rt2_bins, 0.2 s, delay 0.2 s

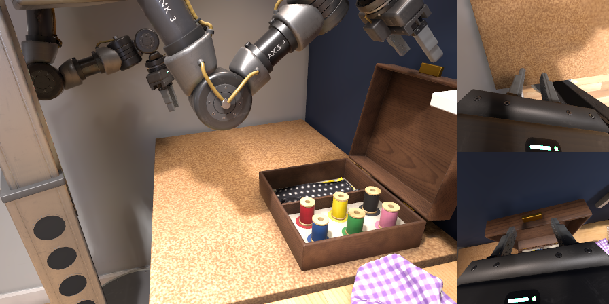R 567 -475 358, 65 -27 -71, -38 -92 0, 71. L 305 126 172, 18 -16 -97, -67 -74 0, 31. Camera -60 -784 461, 47 76 -44, 83 -55 -6

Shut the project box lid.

0 129 128 128 128 128 128 90 128 128 128 128 128 128 184
